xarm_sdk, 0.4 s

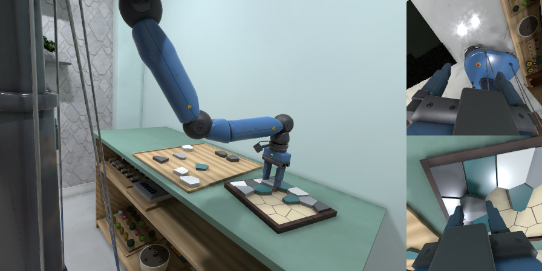R 173 -716 807, 0 0 -100, -91 -41 0, 49. L 321 225 817, 0 0 -100, 0 -100 0, 94. Base. Camera -563 -367 1133, 97 -8 -23, -6 -99 11
right.set_servo_cartesian([172.6, -715.7, 806.9, 179.9, 0.1, -65.8])
right.set_gripper_position(445)
left.set_servo_cartesian([321.2, 225.0, 817.2, -180.0, 0.0, 0.0])
left.set_gripper_position(850)
base.move(0.0, 0.0, 0.0)

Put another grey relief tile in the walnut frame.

right.set_servo_cartesian([172.4, -714.6, 799.0, 180.0, 0.1, -65.7])
right.set_gripper_position(360)
base.move(0.2, 0.1, 0.0)
